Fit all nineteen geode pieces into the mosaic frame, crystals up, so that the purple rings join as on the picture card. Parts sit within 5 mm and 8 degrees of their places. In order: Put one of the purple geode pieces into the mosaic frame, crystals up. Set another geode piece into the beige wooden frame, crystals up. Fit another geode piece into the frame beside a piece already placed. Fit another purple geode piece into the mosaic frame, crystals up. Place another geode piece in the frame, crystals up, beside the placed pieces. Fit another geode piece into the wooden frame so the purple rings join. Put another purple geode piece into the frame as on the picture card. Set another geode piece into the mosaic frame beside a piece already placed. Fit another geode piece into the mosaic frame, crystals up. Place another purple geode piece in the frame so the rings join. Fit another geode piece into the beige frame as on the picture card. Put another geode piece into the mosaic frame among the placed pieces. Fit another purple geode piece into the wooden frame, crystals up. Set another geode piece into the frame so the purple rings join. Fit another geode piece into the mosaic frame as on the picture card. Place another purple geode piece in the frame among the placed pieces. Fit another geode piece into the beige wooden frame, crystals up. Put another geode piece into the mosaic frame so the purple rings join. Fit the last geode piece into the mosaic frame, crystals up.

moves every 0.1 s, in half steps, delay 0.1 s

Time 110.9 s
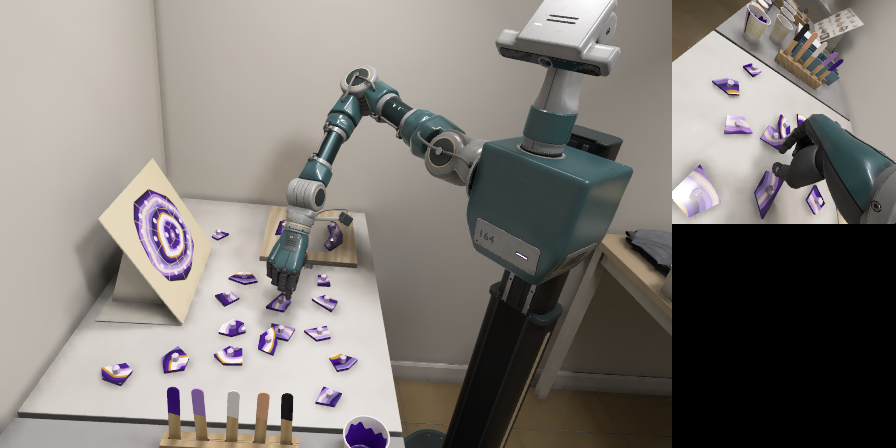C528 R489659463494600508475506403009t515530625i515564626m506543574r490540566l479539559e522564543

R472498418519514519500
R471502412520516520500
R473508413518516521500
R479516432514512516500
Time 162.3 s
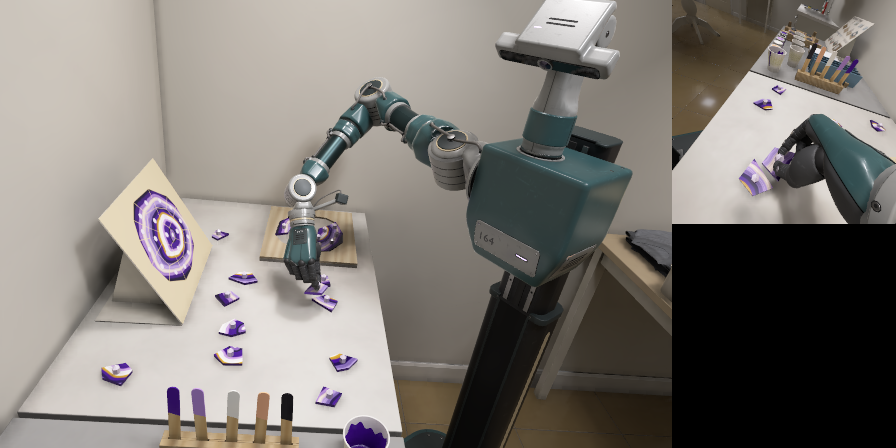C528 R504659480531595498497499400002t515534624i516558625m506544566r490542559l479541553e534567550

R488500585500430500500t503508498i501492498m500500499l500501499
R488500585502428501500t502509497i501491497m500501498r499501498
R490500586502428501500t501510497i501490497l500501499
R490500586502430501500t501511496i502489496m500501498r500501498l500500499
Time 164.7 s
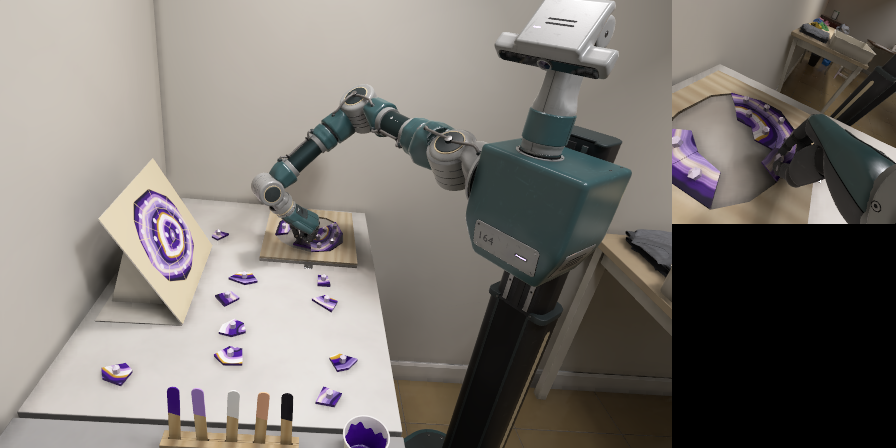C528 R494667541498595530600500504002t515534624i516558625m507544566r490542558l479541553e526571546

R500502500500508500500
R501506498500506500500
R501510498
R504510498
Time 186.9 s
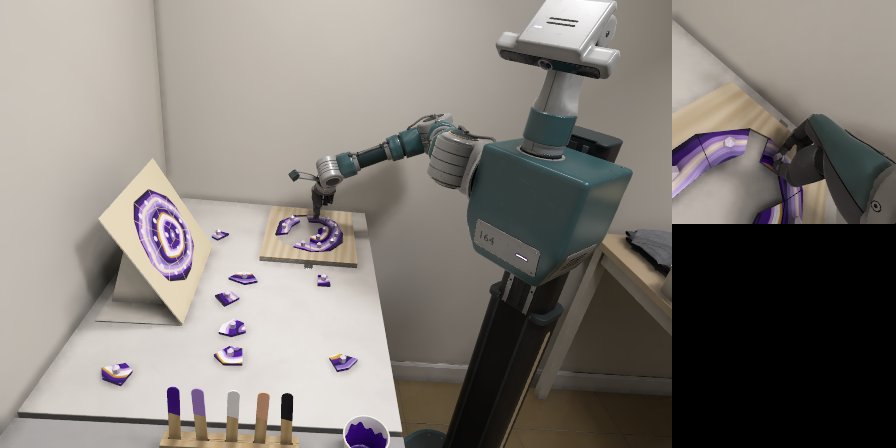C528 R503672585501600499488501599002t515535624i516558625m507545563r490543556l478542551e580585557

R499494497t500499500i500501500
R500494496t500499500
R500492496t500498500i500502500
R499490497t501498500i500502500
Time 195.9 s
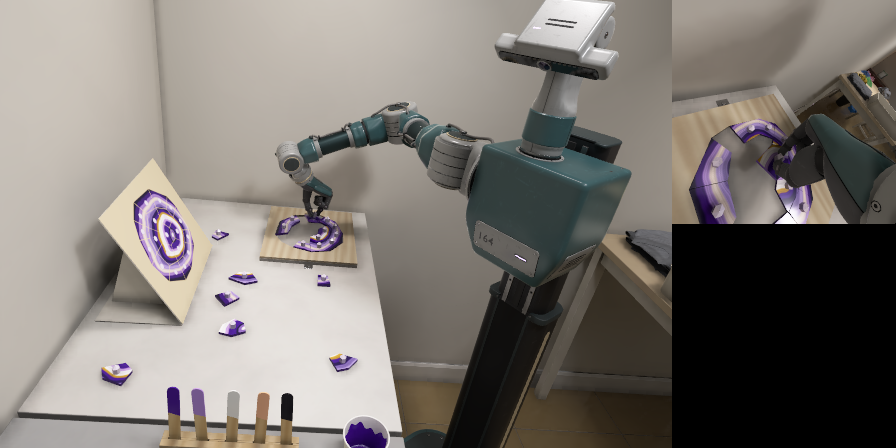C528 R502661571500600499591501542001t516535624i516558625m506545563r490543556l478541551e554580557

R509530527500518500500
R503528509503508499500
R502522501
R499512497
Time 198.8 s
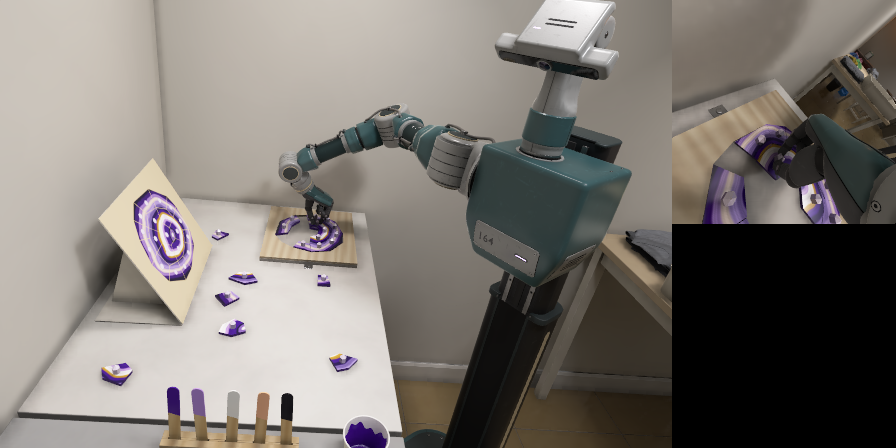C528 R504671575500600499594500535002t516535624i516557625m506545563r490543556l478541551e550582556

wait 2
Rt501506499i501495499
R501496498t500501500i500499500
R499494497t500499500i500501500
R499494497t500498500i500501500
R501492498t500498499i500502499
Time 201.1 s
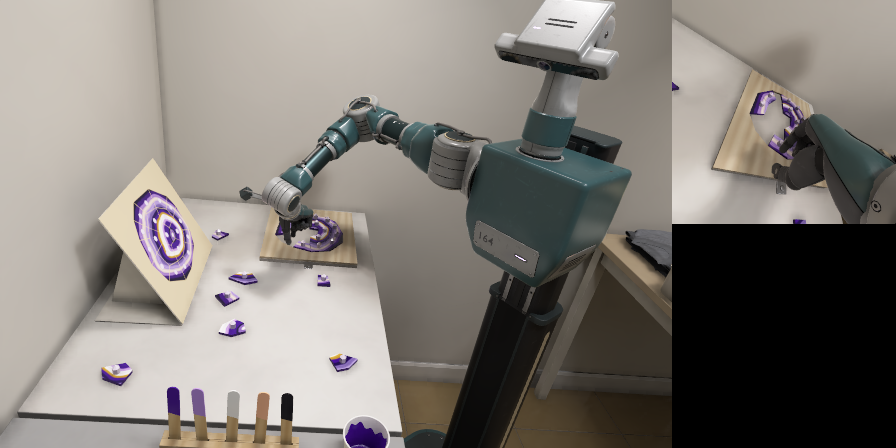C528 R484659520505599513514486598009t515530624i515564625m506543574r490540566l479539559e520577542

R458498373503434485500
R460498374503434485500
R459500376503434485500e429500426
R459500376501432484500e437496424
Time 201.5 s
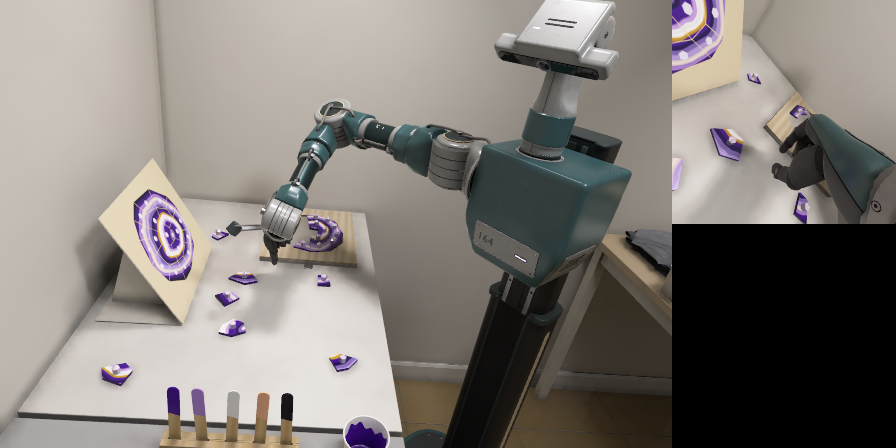C528 R474659494508598519464485592009t515530624i515564625m506543574r490540566l479539559e504579527

R457498375502434482500e442494420
R460500377502434482500
R461500380500436481500
R466504390499442483500
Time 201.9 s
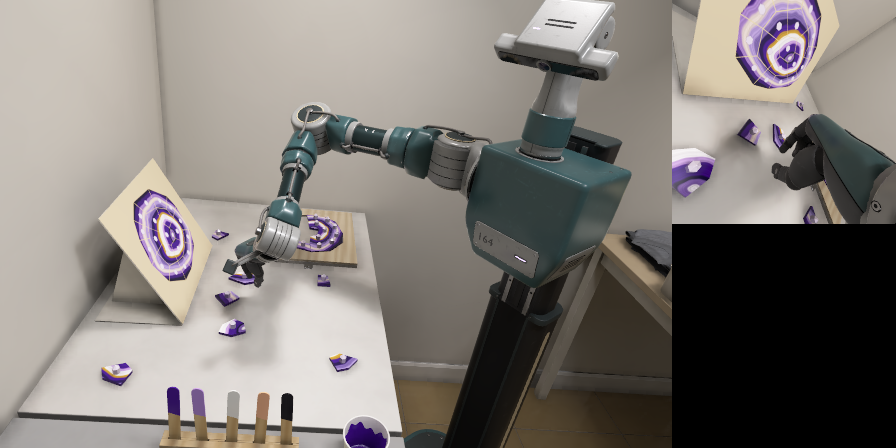C528 R465659468510596526424491564009t515530624i515564625m506543574r490540566l479539559e493578510

R471510408498452484500
R482522439498466489500
R491528466499480494500e490502472
R499528487e495508482
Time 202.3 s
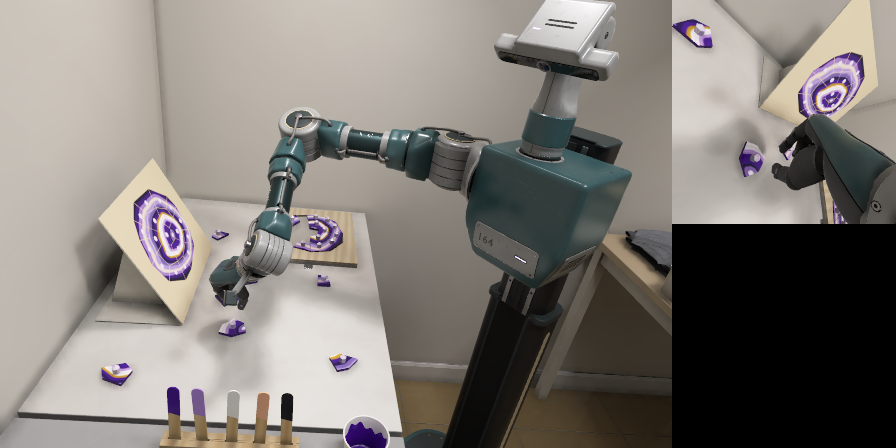C528 R460661452512595529408499539009t515530624i515564625m506543574r490540566l479539559e490579502

R500520496e498510492
Re499506497
hold
R503498499
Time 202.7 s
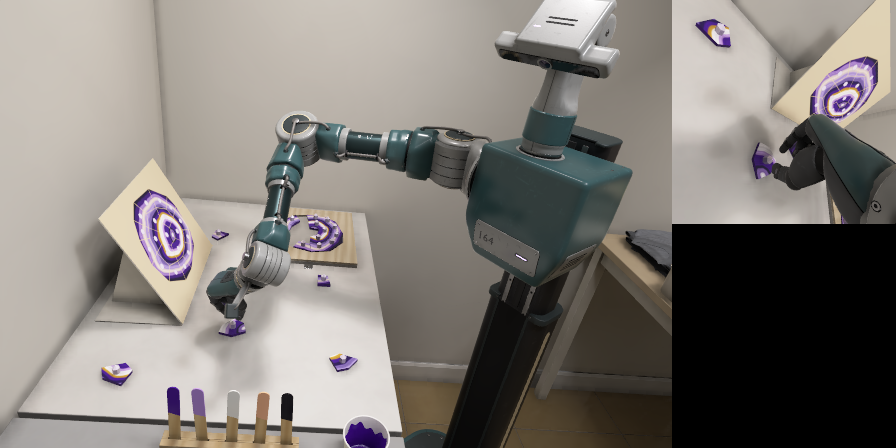C528 R459666451511595529407500536009t515530624i515564625m506543574r490540566l479539559e489580499

hold
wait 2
R504498500
hold
R503498502
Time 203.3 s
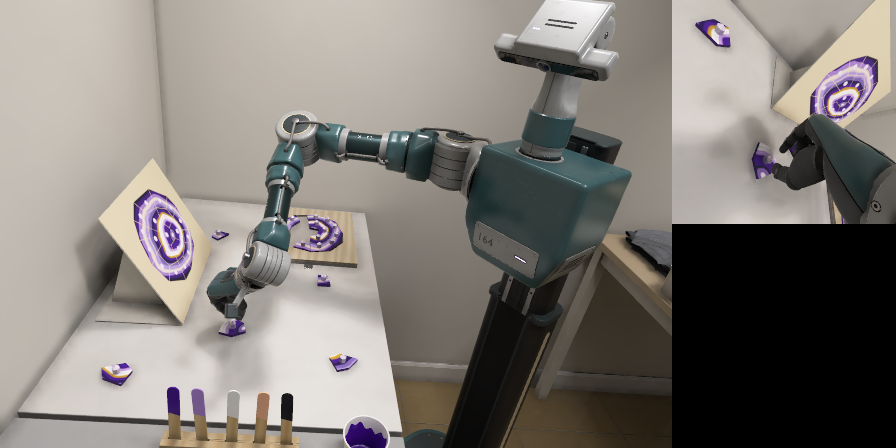C528 R459666451511595529407500536009t515530624i515564625m506543574r490540566l479539559e489580499

hold
hold
hold
R503510499
R504522500t500503500i501497500
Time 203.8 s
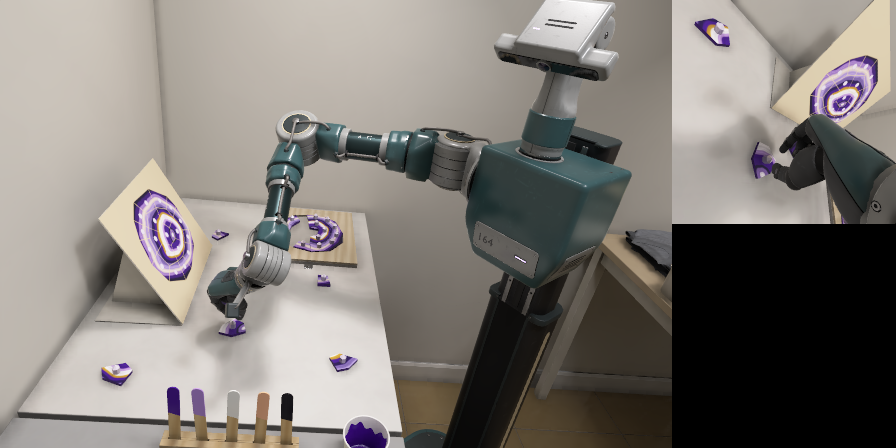C528 R459667451511595529407500536009t515530624i515564625m506543574r490540566l479539559e489580499

R506530499500498500500t500505500i501495500
R504528498
R501520498t500504500i500495500
R502512501i500495500
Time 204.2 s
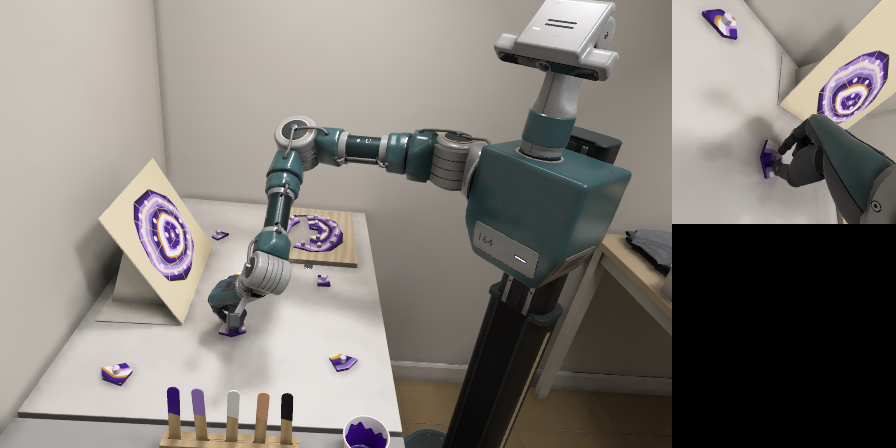C528 R460672451511595529407500536003t515534625i516559626m506543574r490540566l479539559e489583497

Rt500504499i500496499
Rt501509497i501493497m500500497r500500498l500501498
R504504500t501513495i502489495r500500497l501501497
Rt501512496m500500497
R503500499t501513496i502488496m500500497r500500497l501501498
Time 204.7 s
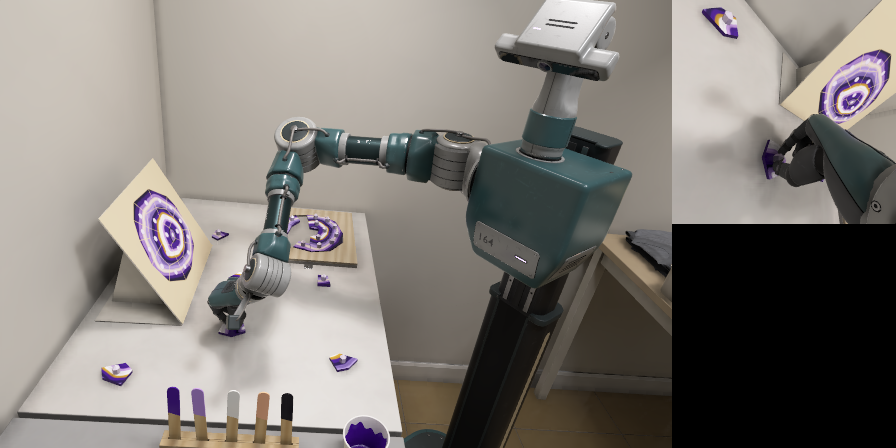C528 R460673451511595529407500536001t515535624i516558625m507544572r490540564l479539557e489583497

R503482499t501512496m500500497r500500497l500500498
R503460502m500500497l500500498
R505436508m500500497r500500497l500500498
R508430517500496500500t501508498i501492498m500500497l500501498e511464538
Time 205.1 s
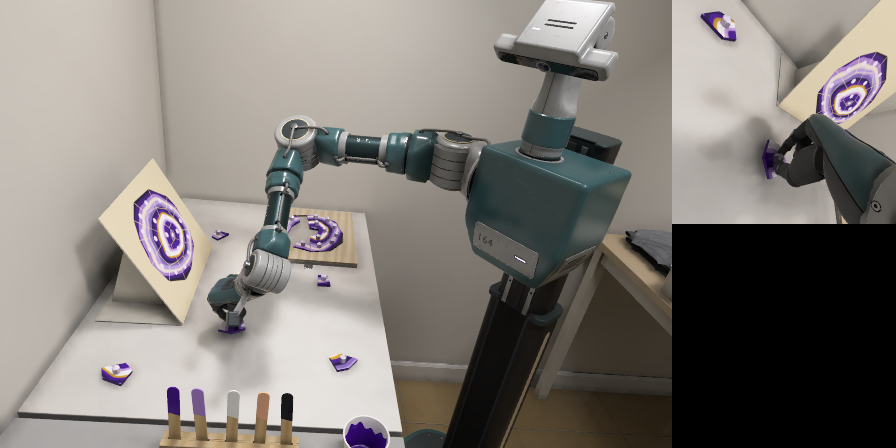C528 R460668451511595529407500536000t515535624i516558625m507544569r490540561l479540554e489580500

R516448541500490500500t501505499i501495499m500500497r500501497
R526472567500482500500m500501498r500501499l500501499
R536490595500476500500r500502499
R542496613502472501500r499501500l500500501
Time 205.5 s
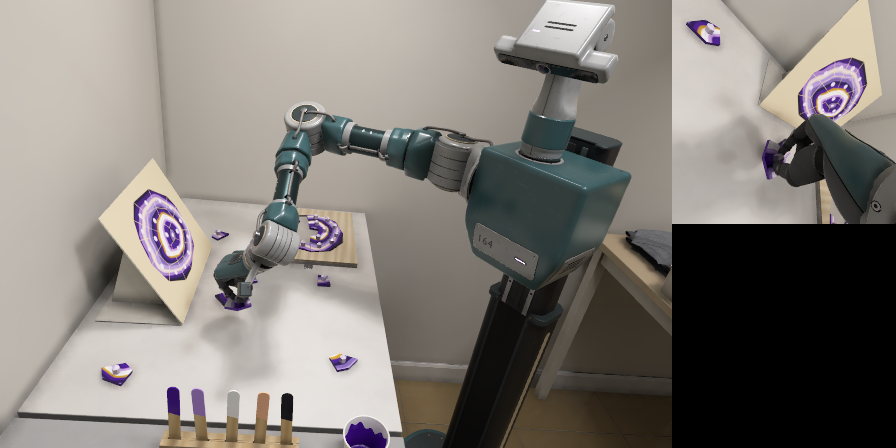C528 R462659459509595529404500529002t515535624i516558626m507544566r490541558l478541553e494577511

R547500623502470501500
R547500623500470500500t501507498i501493498m500499501
R549500624500470500500t501508497i501492497m500499500l501500499
R549498624500468500500t501510497i501491497m500500499r500501499
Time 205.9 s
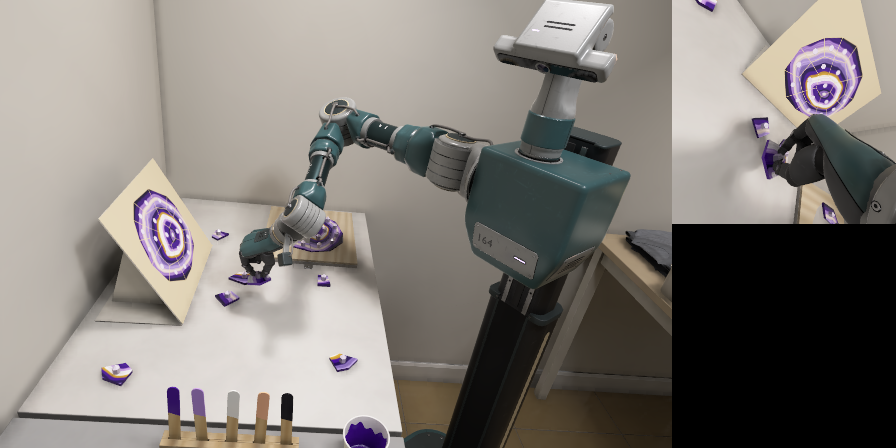C528 R471659484503595530400500508002t515535624i516558626m507545565r490542558l478541553e516579539

R549498624500468500500t501511497i501490496m500501498r500501498l500501498
R548498626500470500500t501512496i502489496m500501498
R549500624500470500500i502488496
R547502623500468500500t501512496m500500499
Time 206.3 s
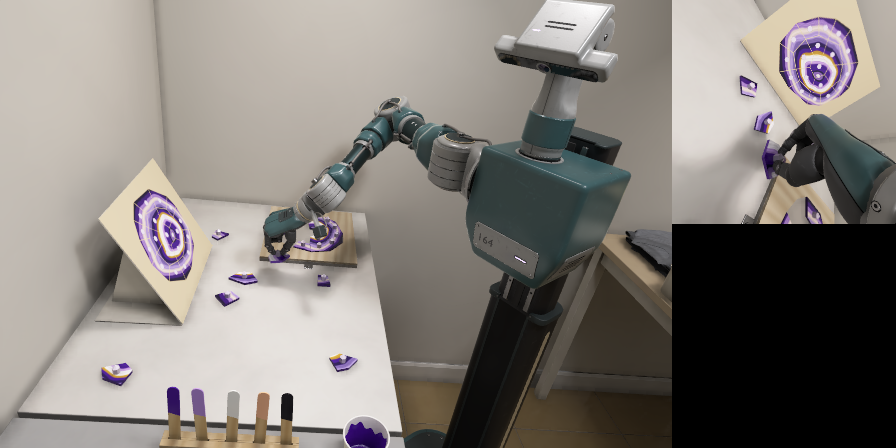C528 R480659509496595530401500485002t515535624i516558625m507545564r490543557l478542552e554576557

R545502622500468500500
R544500621499468502500
R544500621499468502500
R541500617500470500500
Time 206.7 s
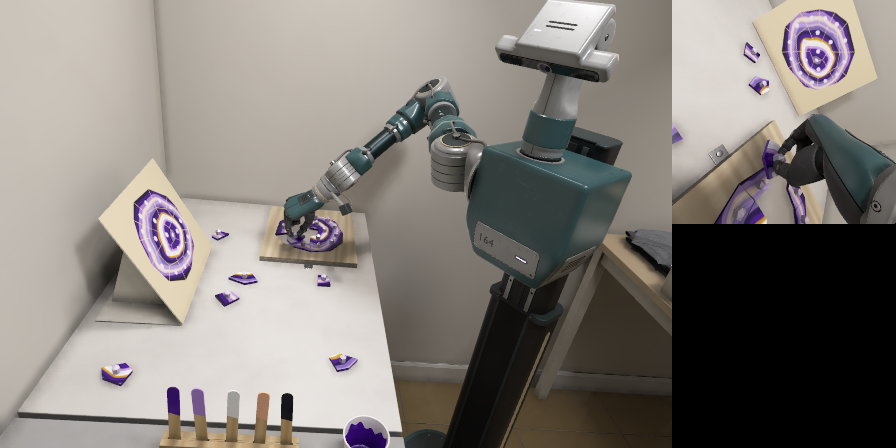C528 R491659539487595528408499461001t515535624i516558626m507545563r490543557l478542551e576556556

R538506603500472500500
R530514586500476500500
R523524557500484500500
R511532531500492500500t501508498i501492497m500500499r500501499
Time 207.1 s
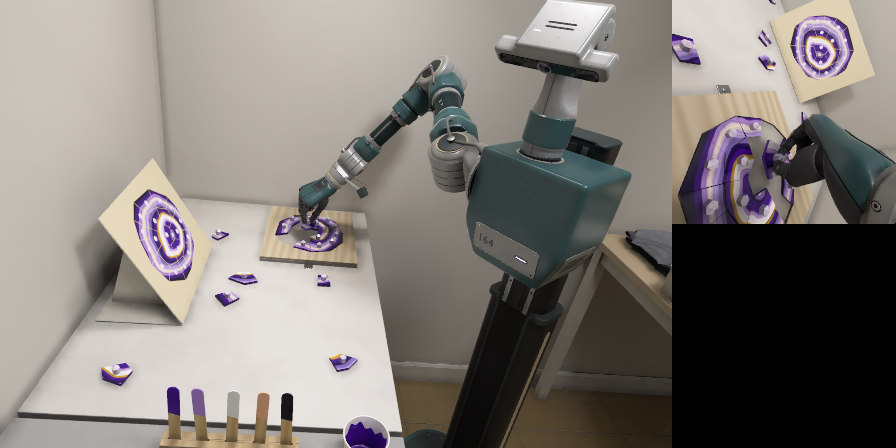C528 R498661560482595525417499444001t515535624i516558626m507545563r490543557l478542551e573550554

R505530510500496500500t501505499i501495498m500500501r500501500
R502522501m500499502r500500501l501499501
R500512496r500499502l501499502
R499504494m500499502
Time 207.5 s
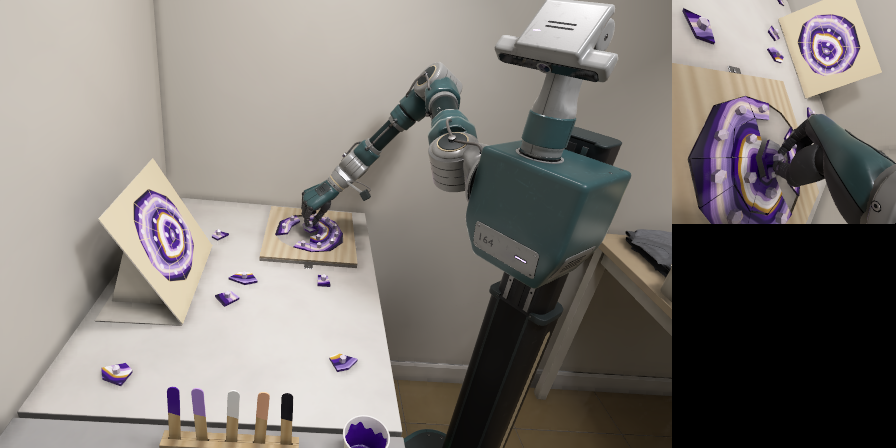C528 R499666563481595524419499442002t515535624i516558625m507545564r490543557l478542551e573554555

hold
hold
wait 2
R498498496
hold
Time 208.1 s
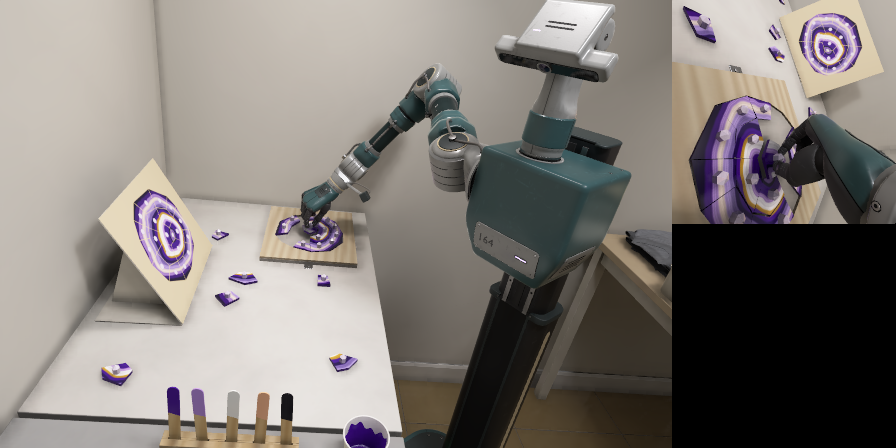C528 R499667563481595524418499442002t515535624i516558625m507544566r490542558l478541553e573555556

hold
hold
R499502497
R499504497502504501500
R498506496503504502500
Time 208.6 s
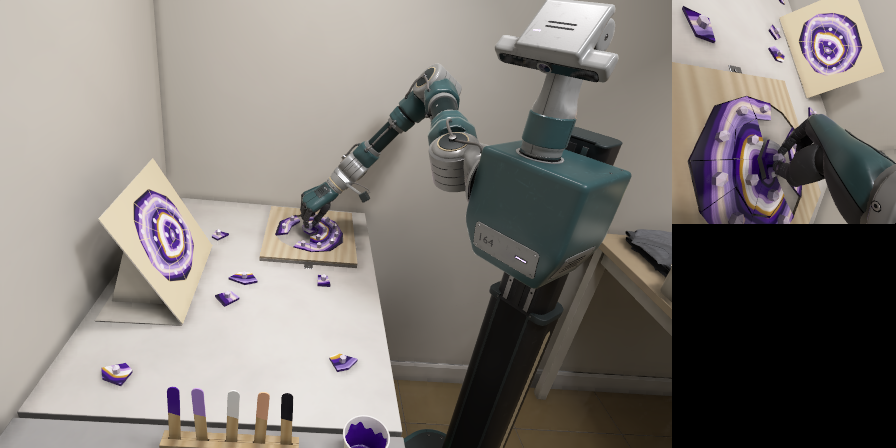C528 R498667562481595525418499443002t515535624i516558625m507544566r490542558l478541553e573556556

R499508497
R501510498
R503510499500498500500
R504508498500496500500
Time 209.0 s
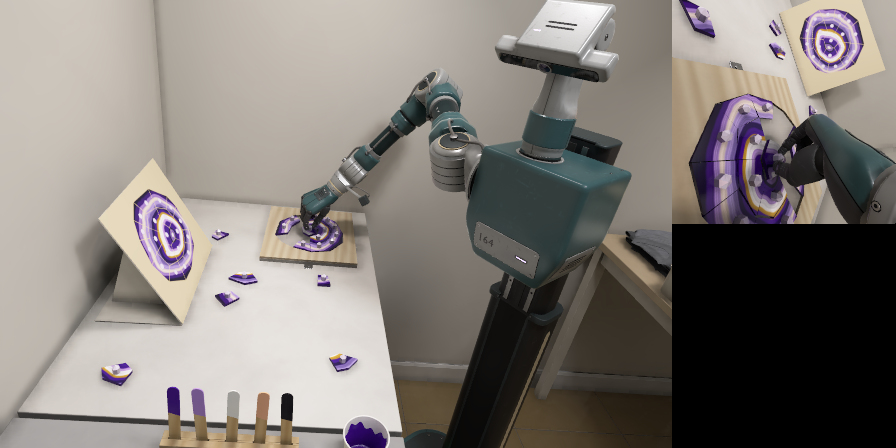C528 R499669563481595526418499443002t515535624i516558625m507544566r490542558l478541553e574558556

R504506498500496500500
R503504499
hold
R501502498
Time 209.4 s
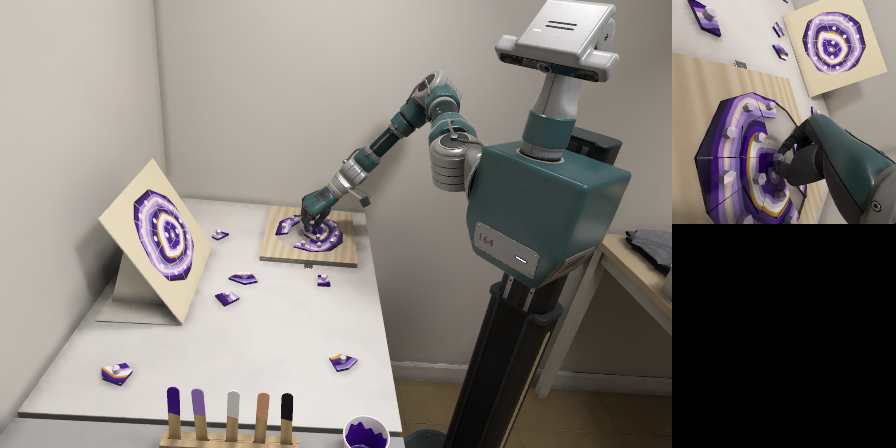C528 R499670563480595525419499442002t515535624i516558625m507544566r490542558l478541553e574559556

hold
R499500497t501507498i501493498r500500501
Ri501492498r500499500
Rm500501499r500500499l500500499
Rt501508498
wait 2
R501498498t501507498i501494498
R501496498t500503499i500497499
R499494497t500499500i500501500
hold
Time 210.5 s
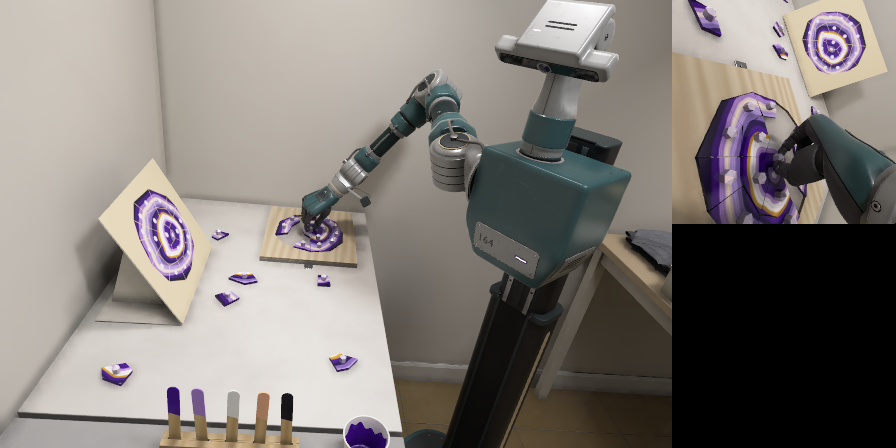C528 R499670563480595525419499442002t515535624i516558626m507545565r490542558l478541552e574559556

Rt500498500i500502500
R499498497t500498500i500502500
Rt500496500i499504500
Rm500500502r500500502l500500502
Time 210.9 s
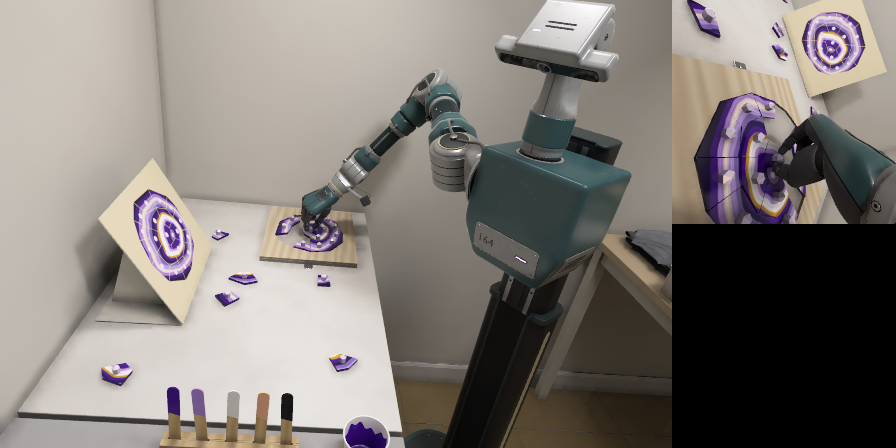C528 R499670563480595525419499442006t515532625i516561626m507545565r490542558l478541552e574558556

Rm500498504r500500503
R499498497m500499503r500499504l501499505
R499486497m500498505r500500504
R500470496r500500502l500500503
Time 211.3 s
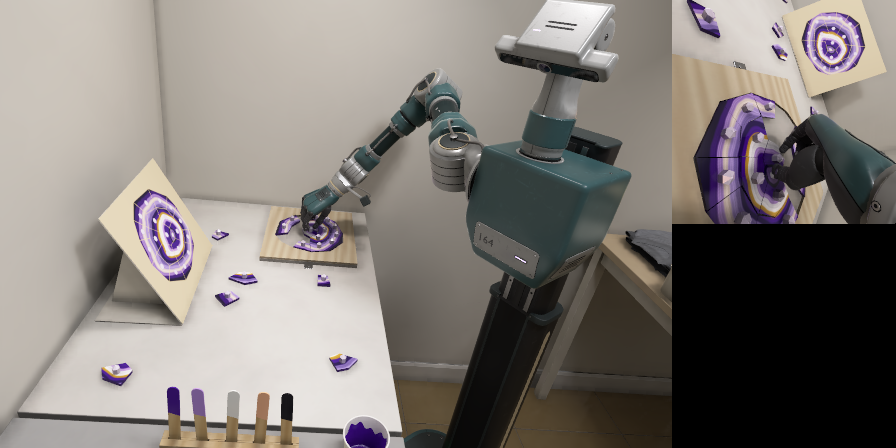C528 R499669563480595525419499442009t515529625i515564626m507543568r490542561l478540556e574557556

R502456489501498498500r500500502l500500502
R503450481501496498500m499500502r500500502
R507462457499490497500
R510480428500482496500m499501502r500499501l501500501
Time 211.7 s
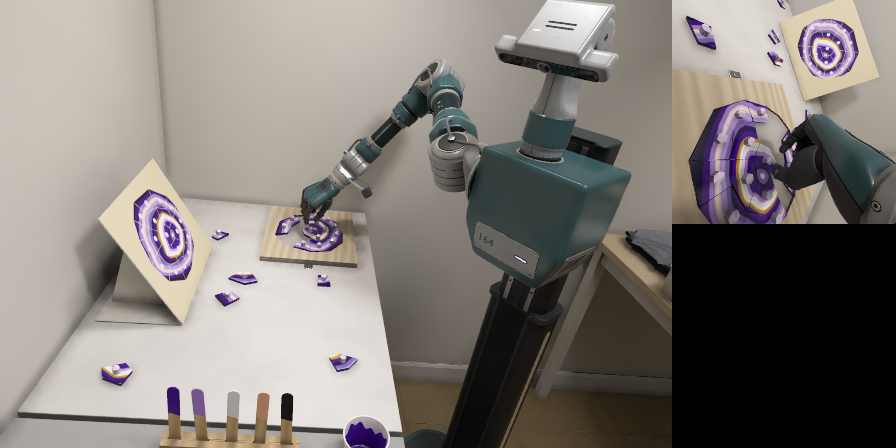C528 R500660560481595526420500440009t515529625i515564626m506542572r490542564l478540558e574548553

R516494398500476493500r500499501
R519498379501470491500l500499501
R521500371501468491500m500501501r500499501l500499501
R521500368499468490500
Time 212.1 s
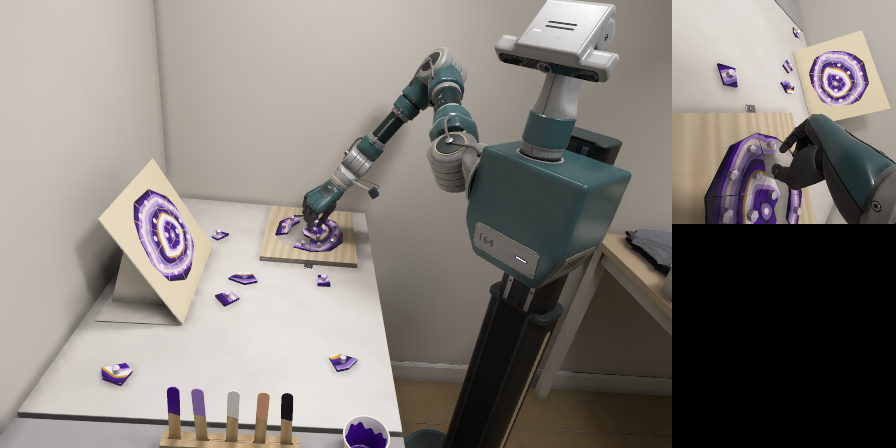C528 R503659539481596522433504426009t515529625i515564626m506543573r490541565l479539559e571543552

R521500368498468489500
R521500368498468489500
R521500368497468491500
R521500368497468491500
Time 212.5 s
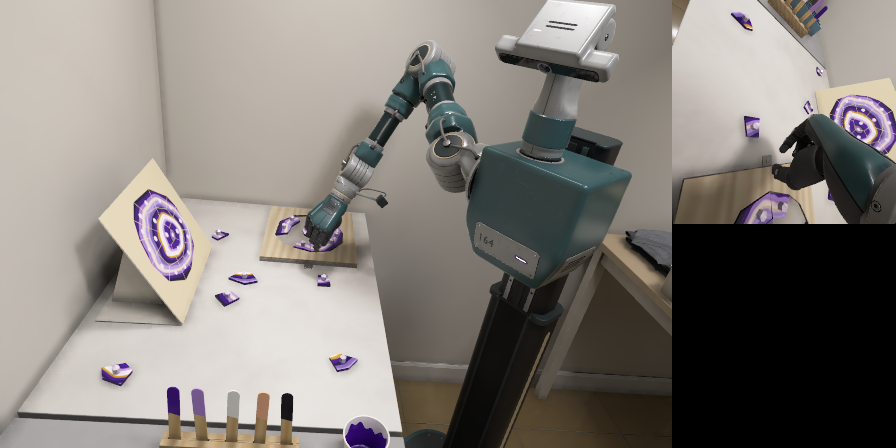C528 R508659512483597518452508413010t515529625i515564626m506544574r490540566l478539560e559541550

R521500368497468491500
R522500367497468491500
R522500367495468490500
R521500368495468490500
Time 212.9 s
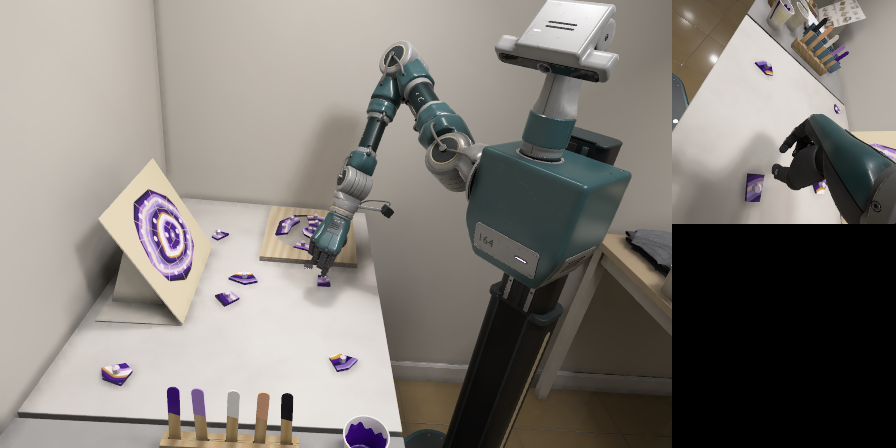C528 R512659484486598512474509404010t515529625i515564626m506544574r490540566l479539560e539545546

R521500368493470488500e396550466
R521498368492470490500e416580479
R520496370492470490500e435618487
R518496372492470490500
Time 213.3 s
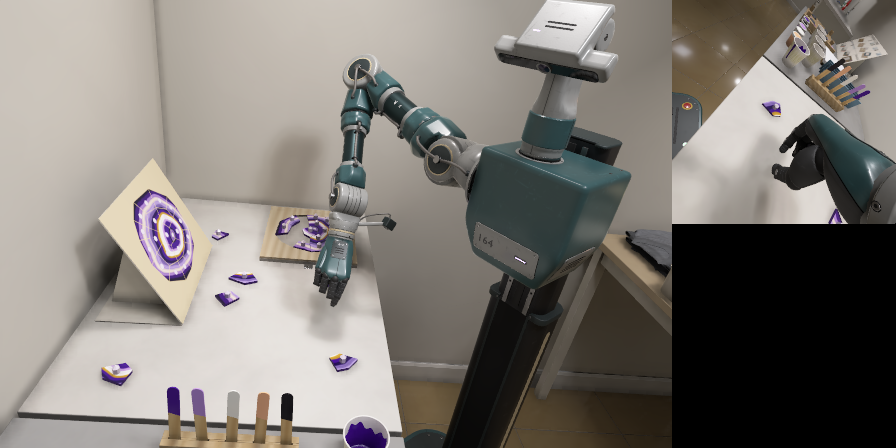C528 R516659460492599507494507400010t515529625i515564626m506544574r490540566l478539560e523555541

R521502383492472490500
R520508399493476493500
R513518428494484494500
R509528456497490498500
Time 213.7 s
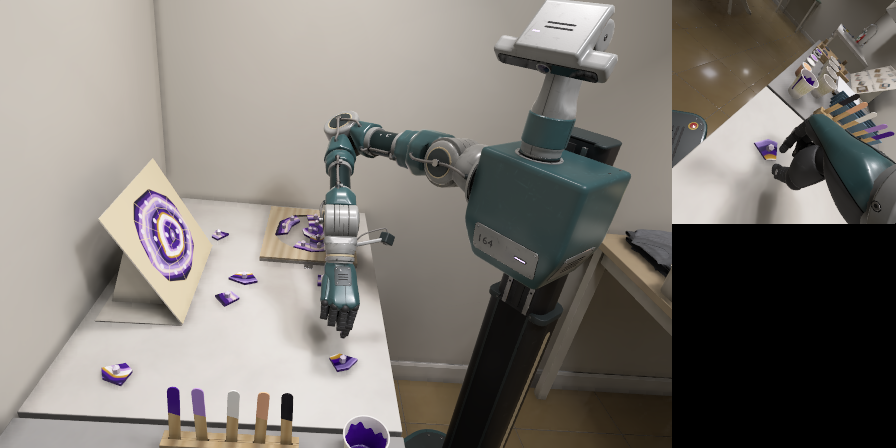C528 R520660434498600501517501401010t515529625i515564626m506544574r490540566l479539560e516598535

R506528480498496499500
R504522493
R503512499
hold
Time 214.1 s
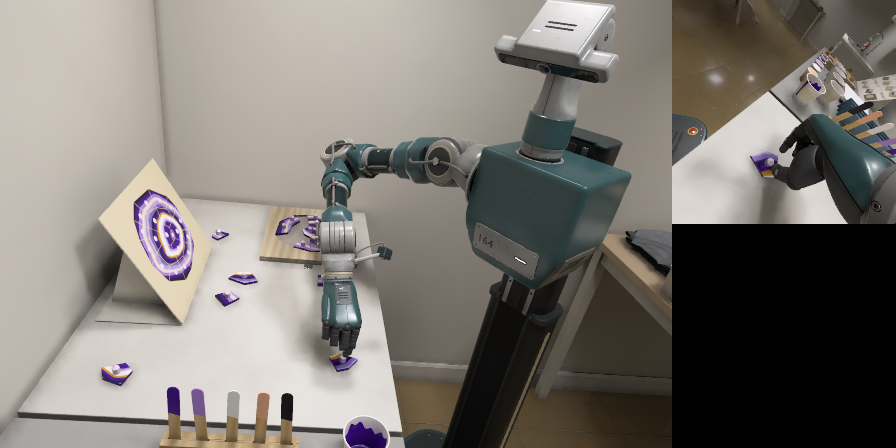C528 R521665430499600500519500402010t515529625i515564626m506544574r490540566l478539560e516603533

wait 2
R503500499
R504500500
hold
R504500500
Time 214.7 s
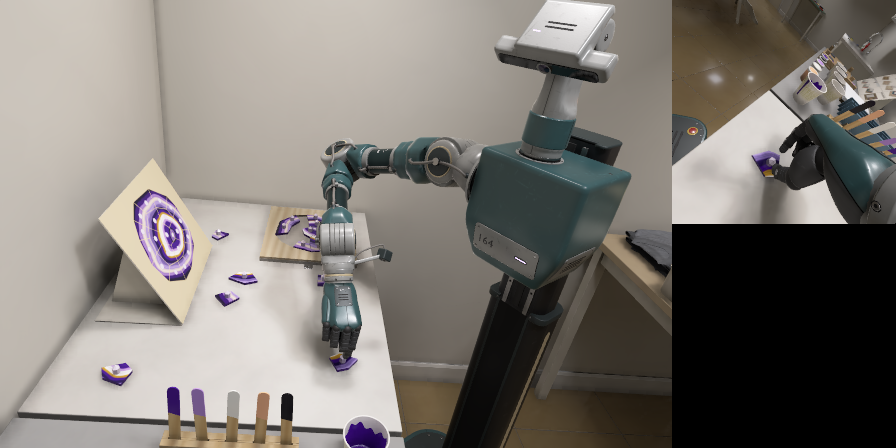C528 R521666431499600500519500402010t515529625i515564626m506544574r490540566l479539560e516603534

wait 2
R503510499
R502522501500502500500t500504500i500496500
R503530499t500506500i501493500
R504528500500502500500
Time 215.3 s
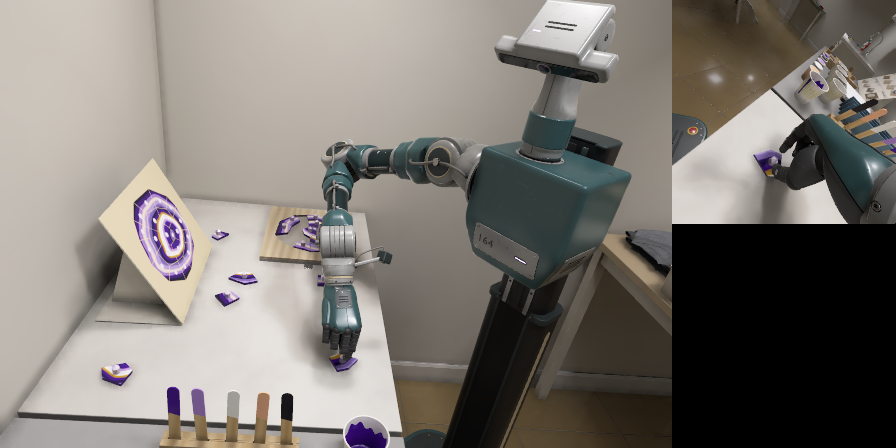C528 R521668431499600500519500402009t515530625i515563626m506544574r490540566l479539560e517604534

R503520499t500505500i501493500
R503512499t500501499i500497499
Rt501506498i501493497m500500499l500500499
Rt501511496i502489495m500500497r500500497l501500497
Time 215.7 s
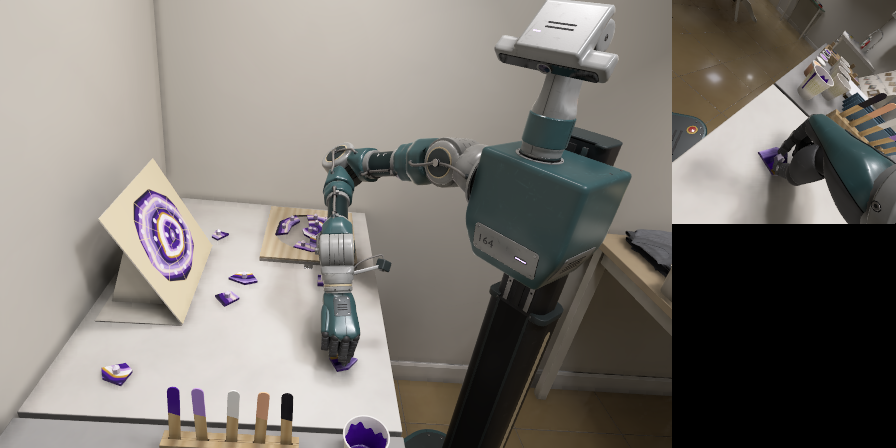C528 R521672431499600500518500402003t515533625i516558626m506544574r490540566l478539560e518607533

Rt501514496i502487496
Ri502488496m500500497r500500497l501501497
R503498499m500500497r500500497l501501497
R502480501t502513496m500500497
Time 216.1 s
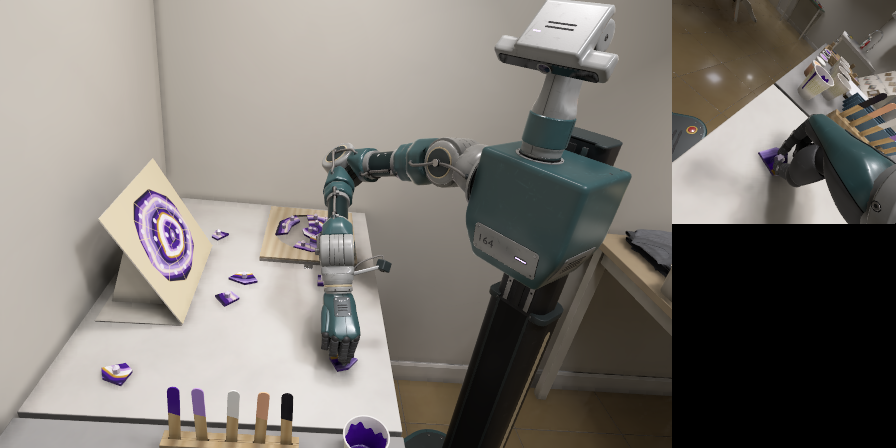C528 R521673431499600500518500402001t515535624i516557626m506544571r490540563l479539556e518607533

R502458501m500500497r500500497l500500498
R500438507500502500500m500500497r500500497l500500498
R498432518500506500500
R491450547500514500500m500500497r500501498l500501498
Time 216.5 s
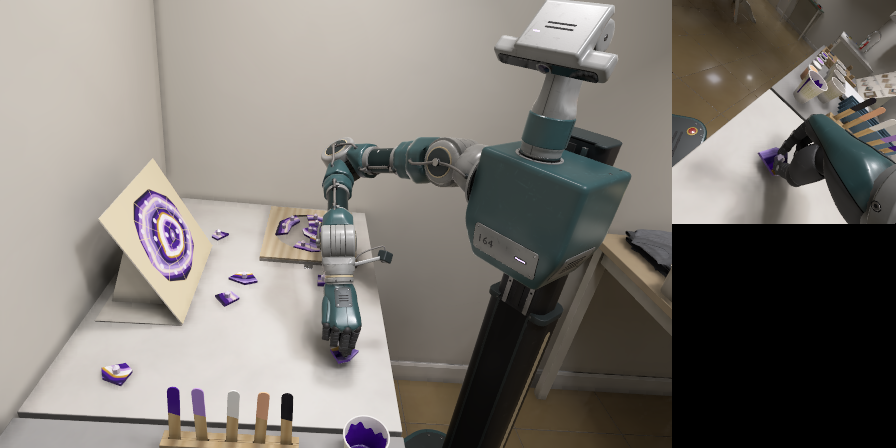C528 R521663432499600500517500401001t515535624i516557626m506544567r490540559l479540554e516597536

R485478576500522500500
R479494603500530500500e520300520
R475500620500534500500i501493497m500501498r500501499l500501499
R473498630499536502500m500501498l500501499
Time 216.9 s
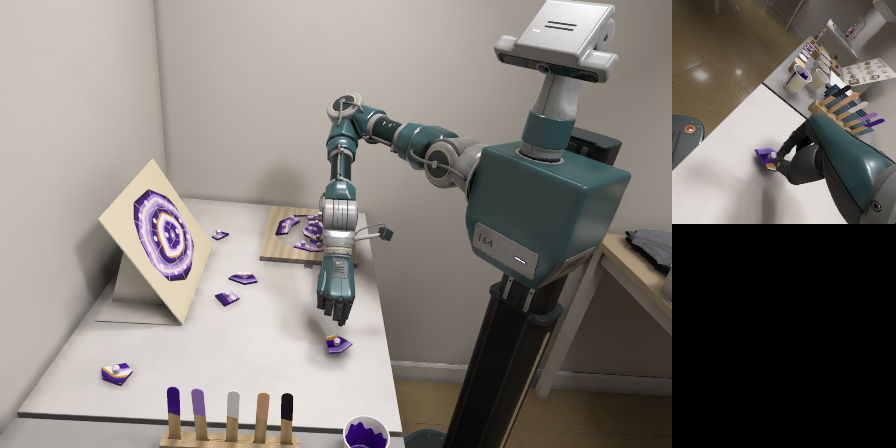C528 R517659449500600500499500400000t516540623i517551624m506544565r490541558l479541552e520560541

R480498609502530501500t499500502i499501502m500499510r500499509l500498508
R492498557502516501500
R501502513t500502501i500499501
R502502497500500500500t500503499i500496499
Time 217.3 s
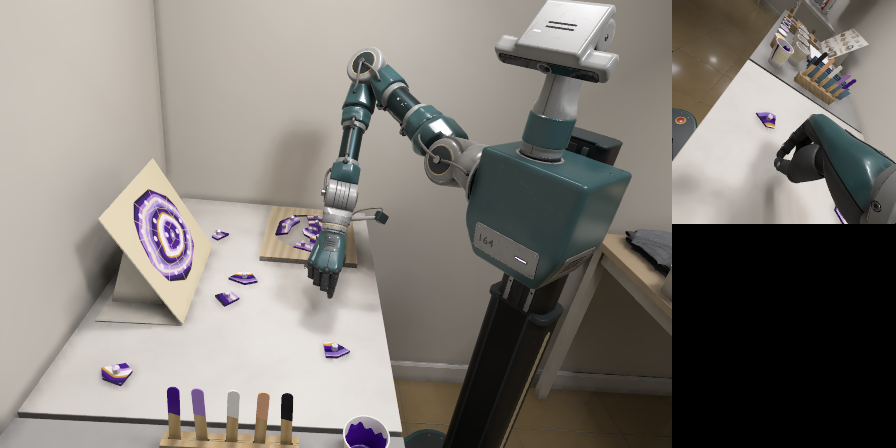C528 R513658467499600500482500402000t515539625i516553626m506543573r491540565l478539559e528548541

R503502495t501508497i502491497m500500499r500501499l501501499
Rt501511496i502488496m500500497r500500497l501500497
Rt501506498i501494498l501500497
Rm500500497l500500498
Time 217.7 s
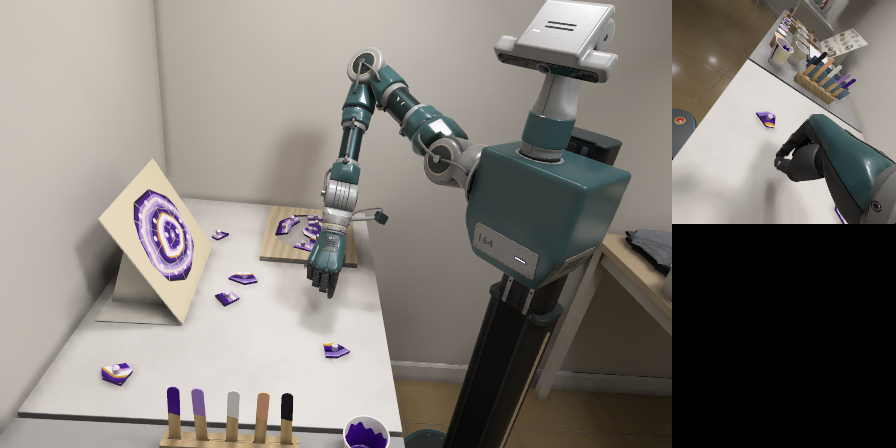C528 R513658467499600500482500402000t515541624i517551625m506543572r491540564l479539558e528548542

R503500495t500503499i500498499m500500499
R505500489t500497500i499506501m500500501r499500501l500500501
R506502468500498500500t500491500i498514501m500500503r500500502l500500502
R509506446500494500500t500490499i498515500m500500503r500500502
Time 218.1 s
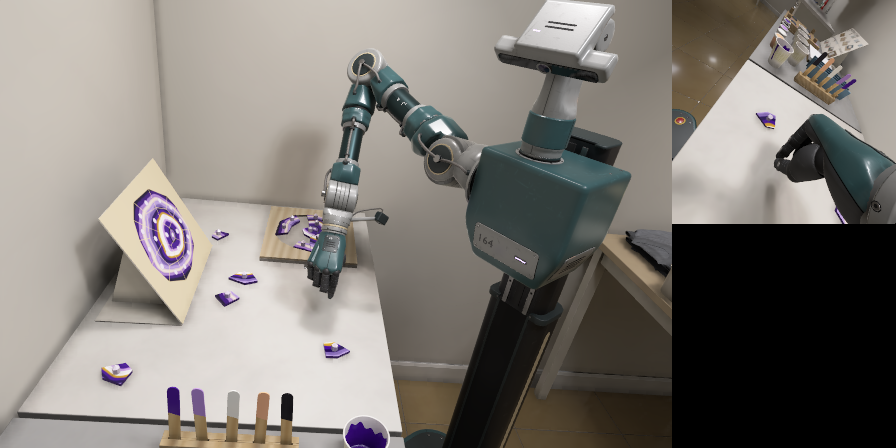C528 R513658466499600500482500402000t515538625i517551625m506543571r490540564l479539557e527551543

R514516423500492500500l500500502
R515524407502492501500t500496500m500500501r500500501
R515526407502494501500
R513524420500494500500
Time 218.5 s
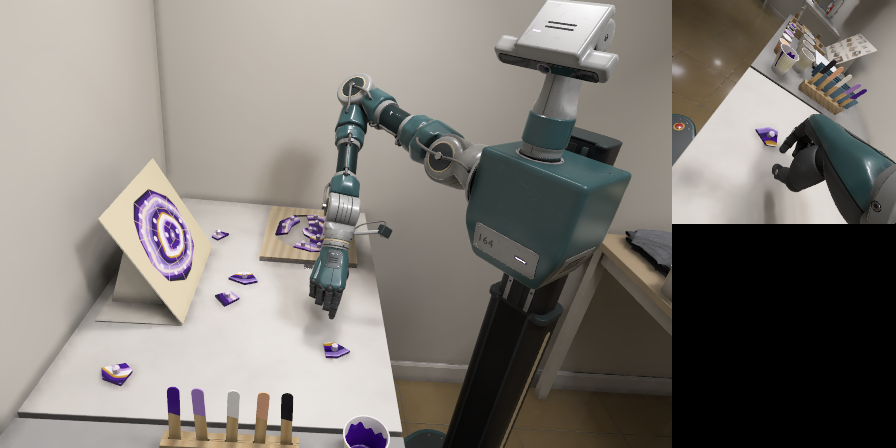C528 R516662449499600500488500401010t515529624i515564625m506543574r490540566l479539560e519575541

R510518444t500501500
R508510469
R506504487
hold
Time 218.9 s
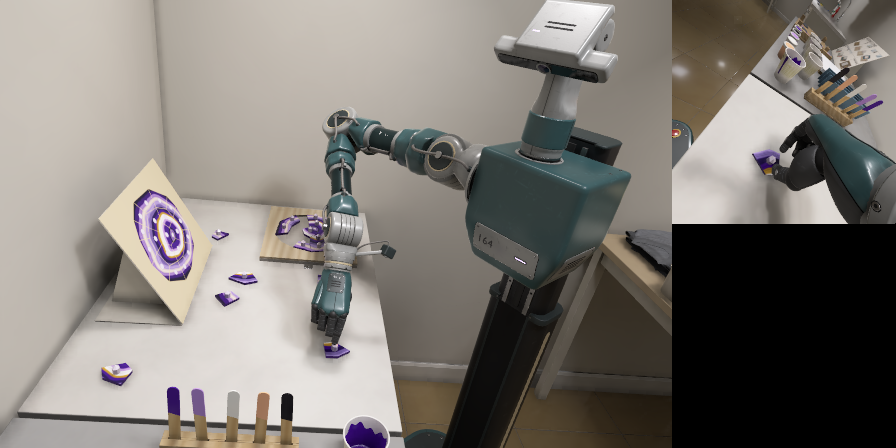C528 R517666439500600500490500401010t515529624i515565625m506543574r490540566l479539560e516586538

R503500499500498500500
hold
hold
R500510500500502500500
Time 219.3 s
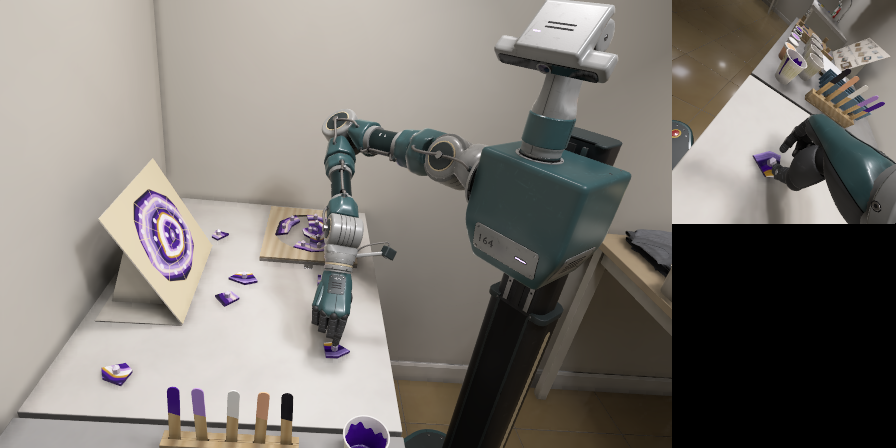C528 R517666439500600500491500400010t515529624i515565625m506543574r490540566l479539560e516586538

R500522500t500502500i500499500
R502530501t500504500i500497500
R503528499t500504500
R503522499t500504500i500497500
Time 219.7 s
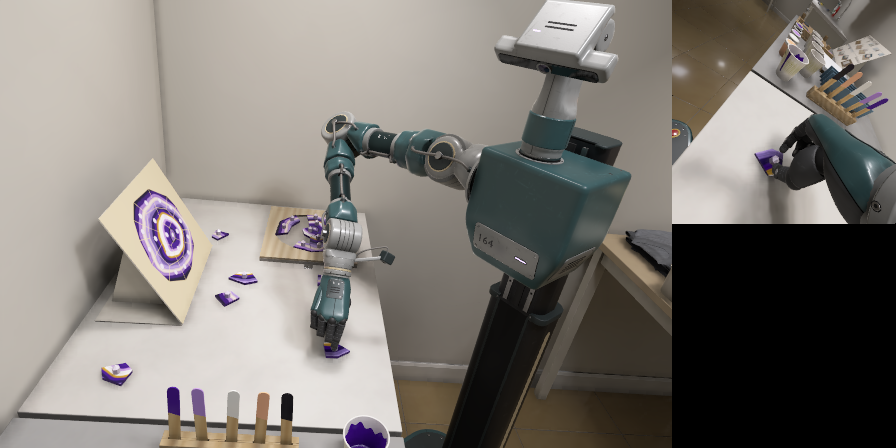C528 R517670439500600500490500401008t515531624i515564625m506543574r490540566l479539560e515588537

R503512499t500504500i500497500
R503504499t500504500i500497500
Rt500505500i500496500
Rt500499500i500496500
